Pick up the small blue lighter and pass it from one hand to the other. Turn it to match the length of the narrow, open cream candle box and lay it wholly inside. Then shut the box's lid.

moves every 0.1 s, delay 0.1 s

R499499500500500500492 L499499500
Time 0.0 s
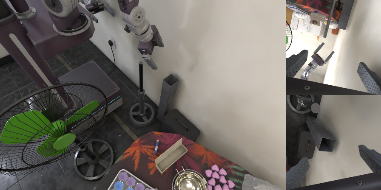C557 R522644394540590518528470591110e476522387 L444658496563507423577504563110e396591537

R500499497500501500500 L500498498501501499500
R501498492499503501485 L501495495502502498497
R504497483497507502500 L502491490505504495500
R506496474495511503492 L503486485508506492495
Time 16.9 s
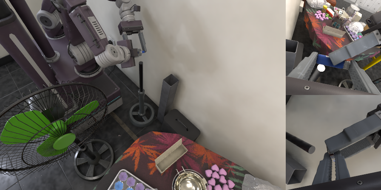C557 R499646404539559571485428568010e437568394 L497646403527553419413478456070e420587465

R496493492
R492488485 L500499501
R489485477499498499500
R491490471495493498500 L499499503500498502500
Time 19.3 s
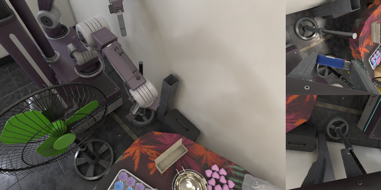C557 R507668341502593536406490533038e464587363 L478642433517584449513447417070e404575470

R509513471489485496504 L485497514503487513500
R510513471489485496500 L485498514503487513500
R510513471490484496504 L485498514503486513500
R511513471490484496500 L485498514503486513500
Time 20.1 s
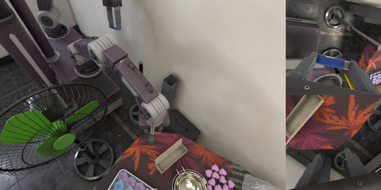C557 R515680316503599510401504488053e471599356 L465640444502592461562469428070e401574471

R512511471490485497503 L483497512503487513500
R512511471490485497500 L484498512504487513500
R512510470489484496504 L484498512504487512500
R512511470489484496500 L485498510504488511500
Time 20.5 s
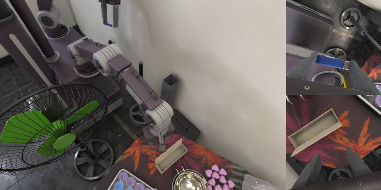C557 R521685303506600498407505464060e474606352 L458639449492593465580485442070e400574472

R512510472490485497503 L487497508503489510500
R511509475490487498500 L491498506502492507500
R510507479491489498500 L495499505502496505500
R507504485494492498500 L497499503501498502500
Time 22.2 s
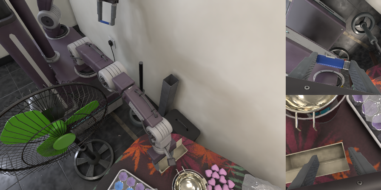C557 R527700286514597482420500440069e477622347 L453638452484593468589499454070e400574472

R500516498
R500515498
R501514499
R501512500
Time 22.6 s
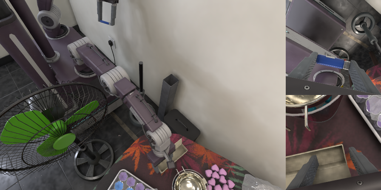C557 R527707285514597482421500439069e477627346 L453638452484593468589499454070e400574472

R501509500
R500506500
R500504500
hold
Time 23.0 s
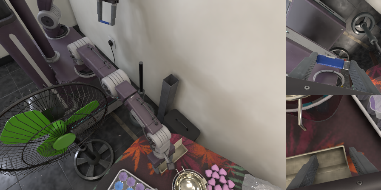C557 R527711285514597482421500439069e478631345 L453638452484593468589499454070e400574472

hold
hold
R499498500500500500486
hold
hold
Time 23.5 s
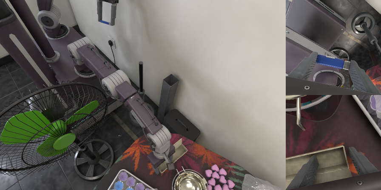C557 R527712285514597482421500439069e478632345 L453638452484593468589499454070e400574472

R500499501
R500499501500500500486
hold
hold
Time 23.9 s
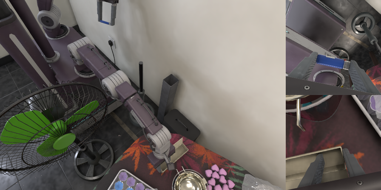C557 R528712285514597482421500439041e478633345 L453638452484593468589499454070e400574472

hold
R499499501500500499486
hold
hold
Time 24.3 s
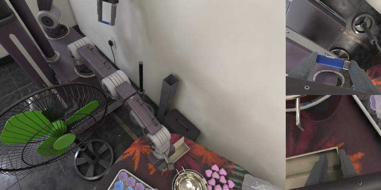C557 R527712285515597482421501439027e478632345 L453638452484593468589499454070e400574472

hold
R500499501500500500486
hold
hold
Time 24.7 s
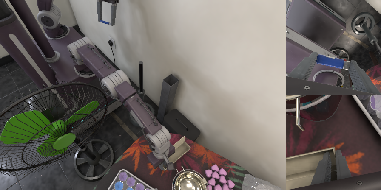C557 R528712285515597482421501439013e478632345 L453638452484593468589499454070e400574472

hold
R499499500499500500495
hold
hold
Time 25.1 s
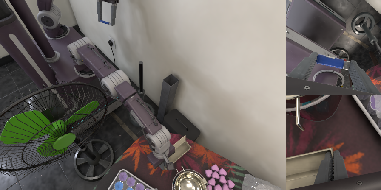C557 R527712285515597481421500439005e478631345 L453638452484593468589499454070e400574472

hold
R499499501500500500495
hold
hold
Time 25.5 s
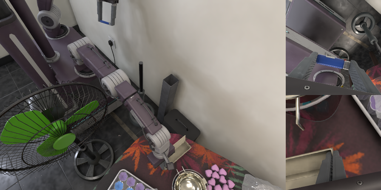C557 R527712285515597481421500439002e478631345 L453638452484593468589499454070e400574472

hold
R500497501
R499494501 L499500500
R499489502500499500500
R499483505500498500500
R501475512500495500500
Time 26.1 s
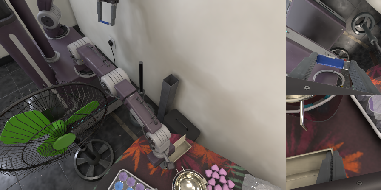C557 R527709285515597481421500438002e477629346 L453639452484593468589499454070e400574472

R502469520500491500500
R501465527501487500500
R500464532501485500500
R500464536501483500500
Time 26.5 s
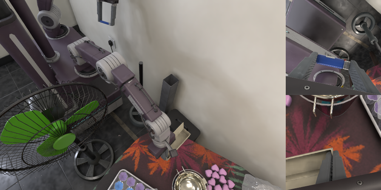C557 R528696294518597483431500428002e476613350 L453639452484593468589499454070e400574472

R499464538501483500500
R498465538501483501500
R497465539501483501500
R495466540501483500500
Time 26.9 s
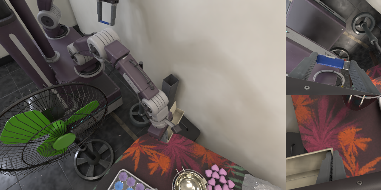C557 R528682310521597488451500413002e472596359 L453639452484593468589499454070e400574472

R494467540501483500500
R493469541501483501500
R492470541501483501500
R491471542501483500500
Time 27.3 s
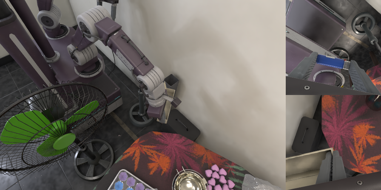C557 R525668326523597493474499404002e465583370 L453639452484593468589499454070e400574472

R490472543501484500500
R489473544501484501500
R488475544501483501500
R487477544501483500500
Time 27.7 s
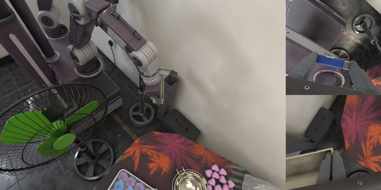C557 R521657344524597498497499400002e456575381 L453639452484593468589499454070e400574472

R486479545501483500500
R485481546501483501500
R484483547501483501500
R483486548502482501500
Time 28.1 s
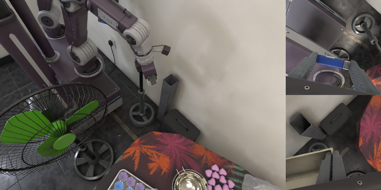C557 R515649363524597504521499402002e446570391 L453639452484593468589499454070e400574472

R482489548502482501500
R482493548501482500500
R481496549501482500500
R481500549501481501500 L501501499
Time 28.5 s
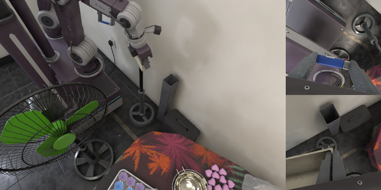C557 R507645383522597510546499411002e435568398 L453639452484593468589499454070e400574472

R481505548501481501500 L504503496
R481510547502481501500 L509507492
R482513546502481500500 L513510488
R484517544501482500500 L516513486
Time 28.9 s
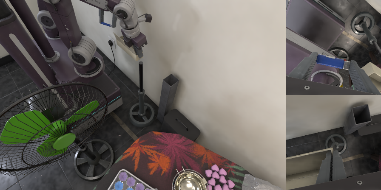C557 R499648403518597515568499426002e426568401 L456641450484593468589500454070e402575472

R485521541501483501500 L517514485
R487521535501485501500 L517514484
R489520529502487500500 L517514485
R491517523502489500500 L515512487
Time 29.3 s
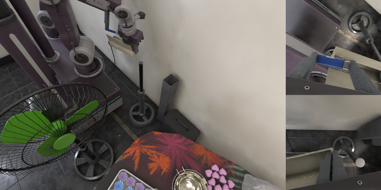C557 R493657418513597519583500444002e425568399 L463647443484593468589500454070e410579469

R493514517501492500500 L512509489
R496509512500495500500 L508506493
R497505507500497500500 L505504496
R498501504
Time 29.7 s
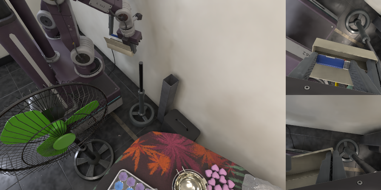C557 R491663425511597521588500453002e427568399 L468651439484593468589499454070e415583467

hold
hold
hold
L499502499
L498506498
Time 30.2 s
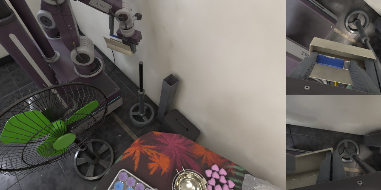C557 R490663425511597521589500454002e428568399 L468651439484593468589499454070e416583467

L497511497501501500500
L497514496
L497514496501501500500
L497513496
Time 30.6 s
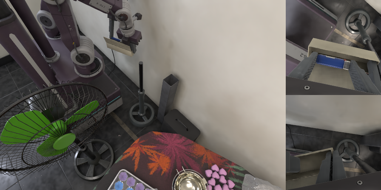C557 R490663425511597521589500454002e428568399 L467655437484594469589500454070e416584466

L497512497
L497511497
L498510497
L499509498
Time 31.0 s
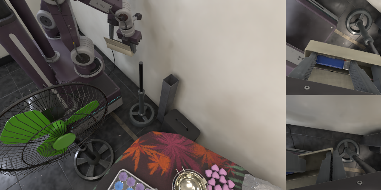C557 R490663425511597521589500454002e428568399 L467661436484594469588500453070e416584465

L499506499
L499503499
hold
L499500500501500500512
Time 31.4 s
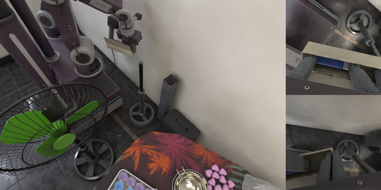C557 R490663425511597521589500454002e428568399 L466664435484594469588500453070e416584465

hold
hold
hold
L500499501
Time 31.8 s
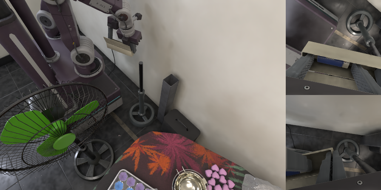C557 R490663425511597521589500454002e428568399 L466664435484594470588501453082e416584464

L500496502
L500493503
L501487504
L502481505
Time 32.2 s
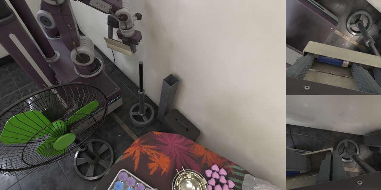C557 R490663425511597521589500454002e428568399 L466662436484594470588500453082e416584465

L502477507
L499475510
L491474515
L482474520
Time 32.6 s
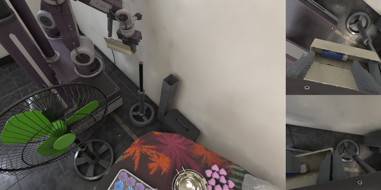C557 R490663425511597521589500454002e428568399 L467652439484594470588500453082e415583466

L476475524
L474476525500500500515
L475478522
L479482519500500501526
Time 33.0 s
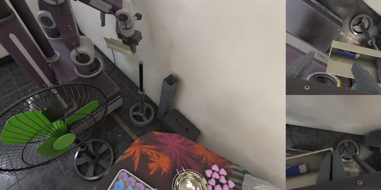C557 R490663425511597521589500454002e428568399 L457642449485594470589499454096e405576470

L485487514
L491492509
L495497504
L498499501
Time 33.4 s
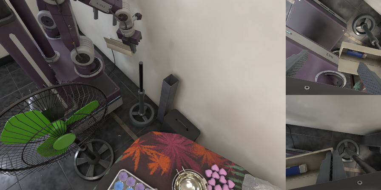C557 R490663425511597521589500454002e428568399 L452637454484594469589500454110e399573472

hold
hold
hold
R501496497500501500500
R503492492500503500500
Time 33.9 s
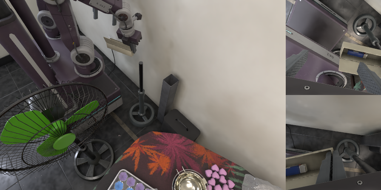C557 R490663425511597521589500454002e428568399 L451637454484594470589500454110e399573472

R506485485500507500500
R509480477500511500500
R511476469500514500500
R513475463499517500500
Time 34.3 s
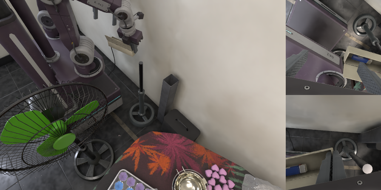C557 R493657419513597521584500445002e425568399 L451637454484594470589500454110e399573472

R515476459499518500500
R517480456499518501500
R518485454499518501500
R518490454498519500500
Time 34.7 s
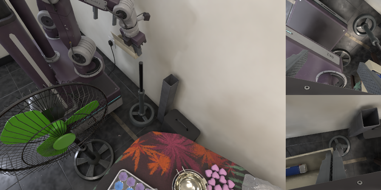C557 R499648402517597518568501426002e426568401 L451637454484594470589500454110e399573472

R518494453498519500500
R518498453499518500500
R518502453499518500500
R518506453499518500500
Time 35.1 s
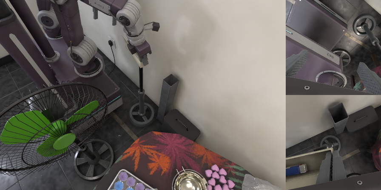C557 R507645383521597512546502411002e435568398 L451637454484594470589500454110e399573472

R517509453499518500500
R516512453498518499500
R516514454498517499500
R515517455499517500500
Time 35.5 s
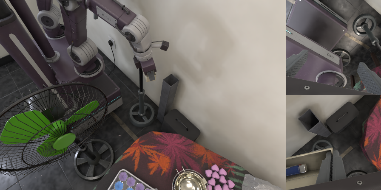C557 R515649363523597506522501402002e446569391 L451637454484594470589500454110e399573472

R514520455499517500500
R513521456499517499500
R512523457499517499500
R511525458499517500500
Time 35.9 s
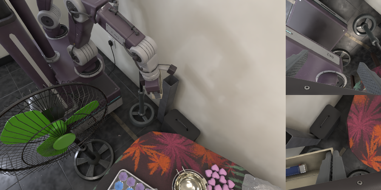C557 R521657344523597501498501400002e456574381 L451637454484594470589500454110e399573472

R510526458499516500500
R509527459499516500500
R507529460499517499500
R506530460499517499500
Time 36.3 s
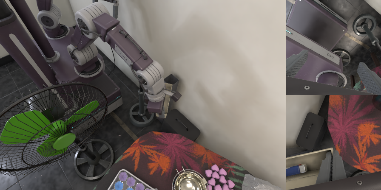C557 R525668327522597495474501403002e464583371 L451637454484594470589500454110e399573472

R505531461499517500500
R505532462499517500500
R503533463498516500500
R502533463499517499500
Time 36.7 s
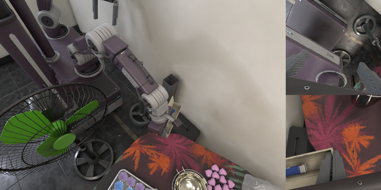C557 R527681310520597490451501413002e471595360 L451637454484594470589500454110e399573472

R501534464499517499500
R500534465499517499500
R499533468499515500500
R498530473499513500500
